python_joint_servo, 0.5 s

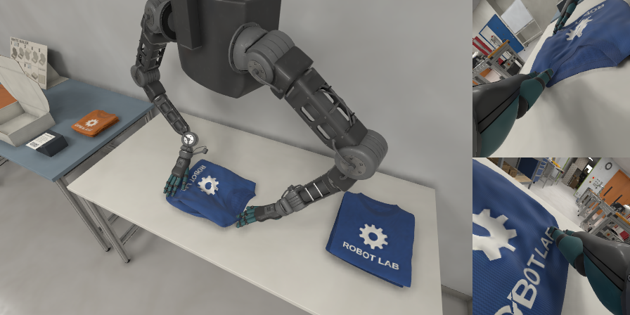R joints 8 40 -99 93 -51 -53 110, 162 -118 787, 9 5 -100, 93 34 10, 30, tips 55 104 74, 26 144 97, 4 153 102, -17 144 98. L joints -18 62 -76 91 -106 -32 136, 59 286 797, 8 -7 -99, -72 68 -11, 22, tips 56 -104 74, 27 -143 97, 3 -140 115, -18 -145 98. Torso joints 604. Base. Camera 545 655 1745, -50 -53 -69, -72 69 0
right.servo_j([0.148, 0.700, -1.735, 1.619, -0.897, -0.930, 1.920])
right.gripper.move(0.030)
right.move_thumb(0.055, 0.104, 0.074)
right.move_index(0.026, 0.144, 0.097)
right.move_middle(0.004, 0.153, 0.102)
right.move_ring(-0.017, 0.144, 0.098)
left.servo_j([-0.308, 1.080, -1.331, 1.586, -1.846, -0.563, 2.379])
left.gripper.move(0.022)
left.move_thumb(0.056, -0.104, 0.074)
left.move_index(0.027, -0.143, 0.097)
left.move_middle(0.003, -0.140, 0.115)
left.move_ring(-0.018, -0.145, 0.098)
torso.move(0.604)
base.move(0.000, 0.000, 0.000)

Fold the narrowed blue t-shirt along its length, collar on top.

right.servo_j([0.137, 0.711, -1.733, 1.632, -0.941, -0.953, 1.942])
right.gripper.move(0.028)
right.move_thumb(0.056, 0.103, 0.074)
right.move_index(0.025, 0.143, 0.098)
right.move_middle(0.005, 0.152, 0.104)
left.servo_j([-0.401, 1.071, -1.276, 1.674, -1.688, -0.667, 2.257])
left.gripper.move(0.029)
left.move_thumb(0.055, -0.104, 0.075)
left.move_middle(0.005, -0.153, 0.102)
left.move_ring(-0.018, -0.145, 0.097)
base.move(0.000, 0.000, -0.001)
